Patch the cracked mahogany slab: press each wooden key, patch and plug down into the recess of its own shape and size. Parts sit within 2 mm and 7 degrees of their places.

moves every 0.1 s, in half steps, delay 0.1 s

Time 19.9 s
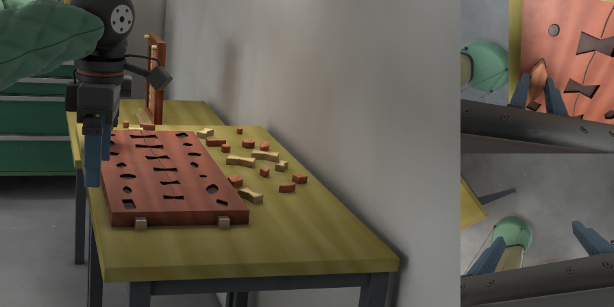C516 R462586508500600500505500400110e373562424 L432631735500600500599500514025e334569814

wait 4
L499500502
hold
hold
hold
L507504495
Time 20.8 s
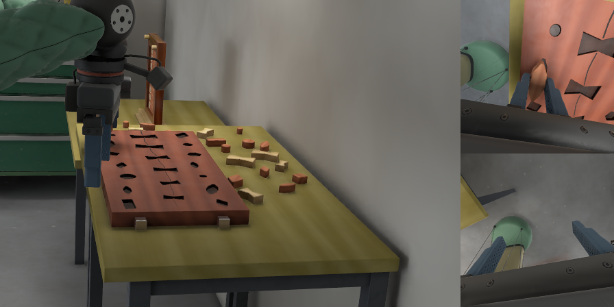C516 R462586508500600500505500400110e373562424 L432631735500600500599500515025e334569814

L513514489500502500500
L510524490
L502528497
L497526501
L497522501
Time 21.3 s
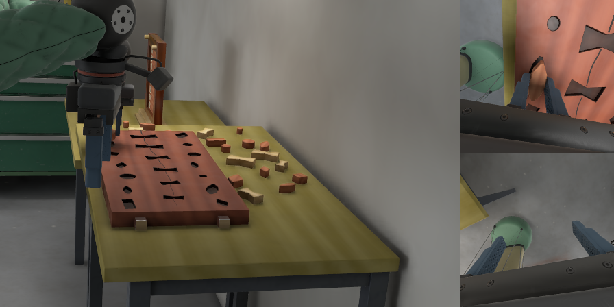C516 R462586508500600500505500400110e373562424 L434637733500600500599500514025e339568814

L497520501
L498518499
L500520500
L500526500
L499532502
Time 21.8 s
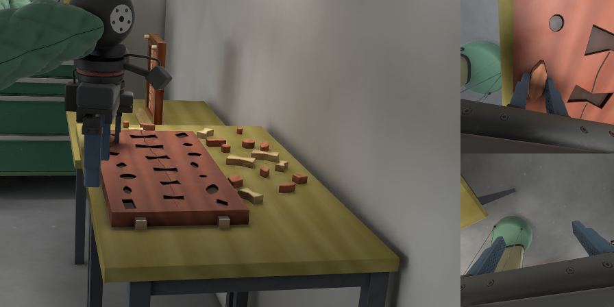C516 R462586508500600500505500400110e373562424 L434641733500600500599500514025e339568814

L499534502
hold
L499532502
hold
hold
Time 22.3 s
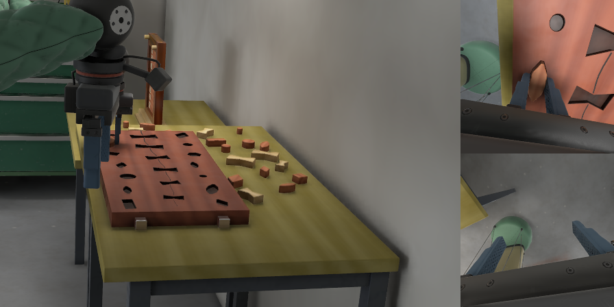C516 R462586507500600500505500400110e374562424 L434642733500600501599499514025e340568814

L499514502
L499500502
L499498502
hold
hold
